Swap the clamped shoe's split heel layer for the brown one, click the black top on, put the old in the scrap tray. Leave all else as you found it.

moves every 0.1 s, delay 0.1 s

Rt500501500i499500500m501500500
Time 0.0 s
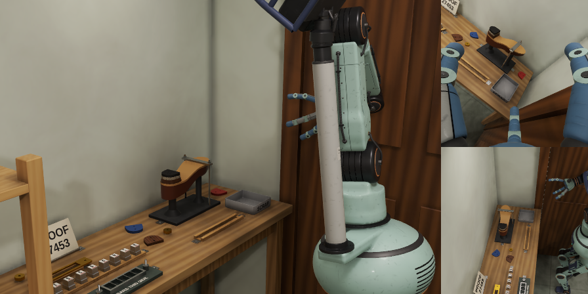C516 R561617724410534528531504595142t500418647i571541647m429541647e583536654

R493500503503499499500t500512500i490494500m510494500
R483500509508497497500
R470501514515494494500t500511499i491495499m509495499
R460502517521491491500t500507499i491495499m509495499
R457502515524489488500t500506500i490495500m510495500
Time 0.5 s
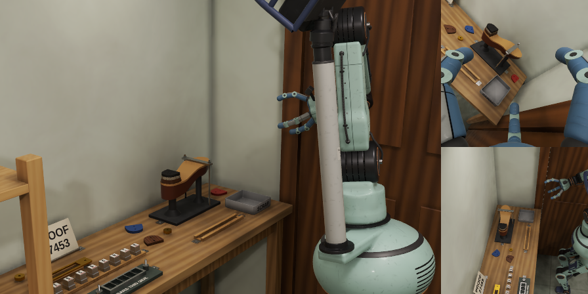C516 R549617730411536527522482596119t500432646i558534647m442534647e584536653

R457503512526489486500t500505500i490494500m510494500
R459505509525488485500t500506500i489494500m511494500
R461505507523487483500t500507500i490494500m510494500
R463505506523486482500t500508500i490494500m510494500
R464506505522485482500t500508500i490494500m510494500
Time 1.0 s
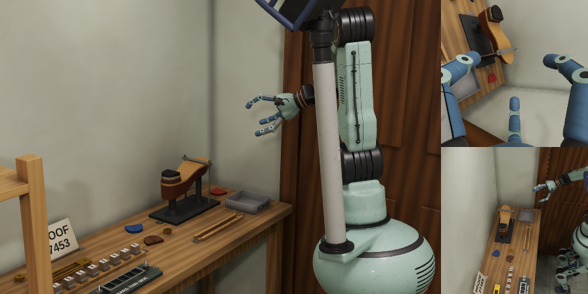C516 R527620735417550525487440579089t500442647i543525647m457525647e587536651

R465506503520484481500t500508500i495497500m505497500
R466506502519483480500t500509500i496497500m504497500
R467507502518482480500t500510500i497498500m503498500
R467507501516481481500t500504500i494496499m506496499
R468507500514480481500t500516497i477487493m523487493
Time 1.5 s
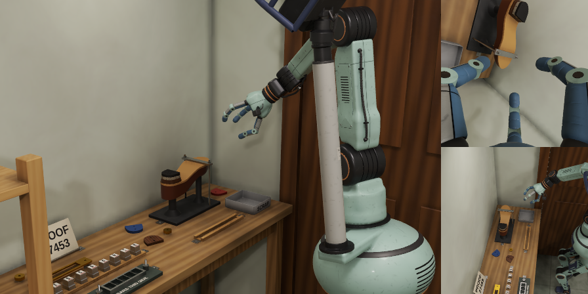C516 R509625737432571521441431543068t500455647i535520646m465520646e586536658

R468507499513479481500t500505499i494497499m506497499
R468508499512479481500t500519496i482490494m518490494
R469509498510478481500t500497501i512507503m488507503
R469510497509477481500t500495502
R468511497508476481500
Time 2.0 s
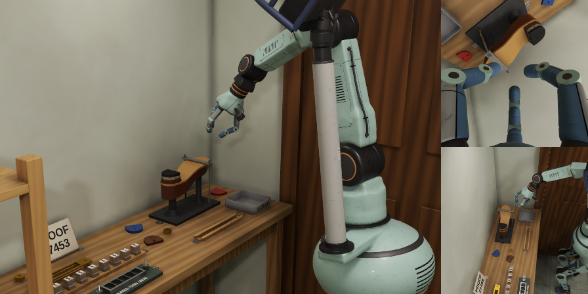C516 R494629736453587514412452502044t500467645i524514644m476514644e578539668

R467512497506475482500
R467513497505474483500
R466514496504473484500
R464516494502473484500
R461518493500473485500
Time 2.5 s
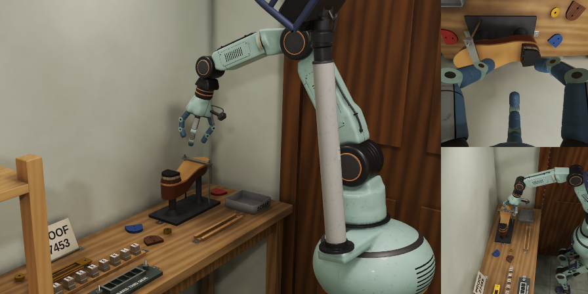C516 R476637734479598506413485454064t500460647i535520646m465520646e558549680

R459520493500473487500
R463520493499476489500
R470518494499482492500
R481511497499489496500
R493504498
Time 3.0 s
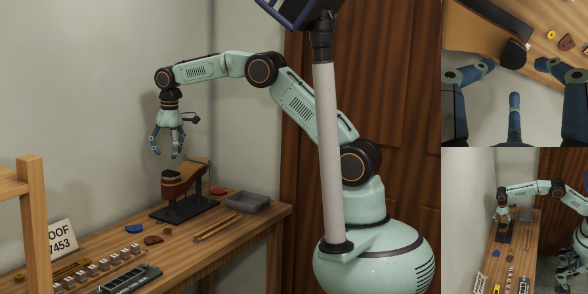C516 R457647731500600500438500422064t500460647i535520646m465520646e533570688

hold
hold
R500502501
R501511501
R502522501
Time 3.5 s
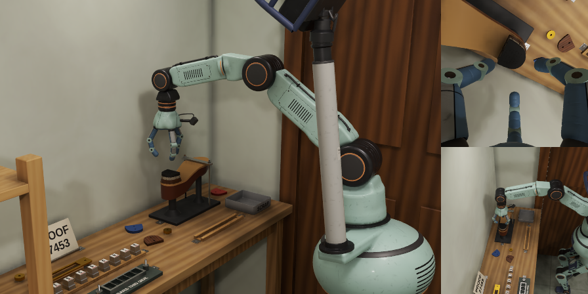C516 R457648730500600500439500421064t500460647i535520646m465520646e531573689

R502530501500499501500
R501533501
R501526500
R500517500
R500508500
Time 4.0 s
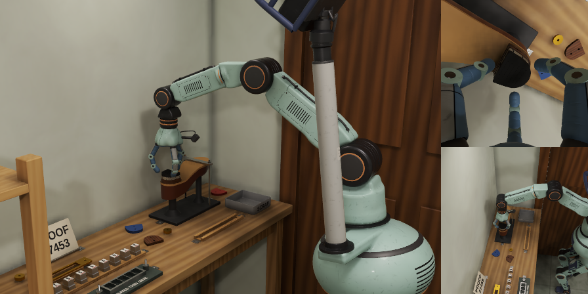C516 R457663731499600500440499420064t500460647i535520646m465520646e530575690

hold
hold
Rt500505500i496498500m504498500
hold
Rt500505500i496498500m504498500
Rt500505500i496498500m504498500
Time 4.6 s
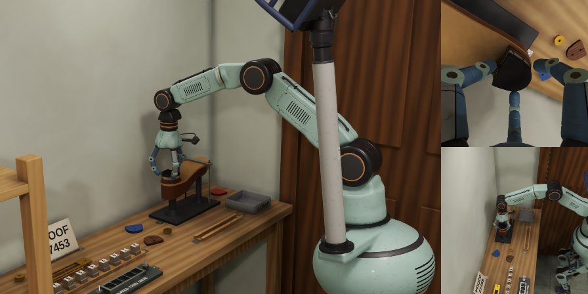C516 R457664731499600500440499420057t500464647i532518646m468519646e530576690

Rt500505500i496498500m504498500
Rt500505500i496498500m504498500
Rt500505500i496498500m499500500
Rt500505498i495497498m506496498
Rt500517494i481488492m520488492
Rt500527487i469481482m533481482
Rt500530485i465479478m536479478
